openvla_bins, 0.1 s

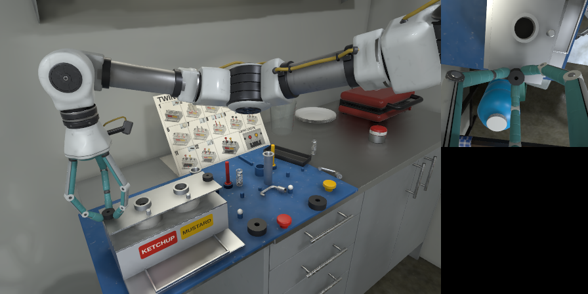R -238 139 603, 6 90 43, 21 41 -89, 19, tips 0 -14 198, 16 8 198, -13 9 198. Base. Camera 525, -6 -90 -43

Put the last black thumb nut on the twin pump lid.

128 128 128 130 164 145 7 128 128 129 128 128 128 128 128 128 128 128 128
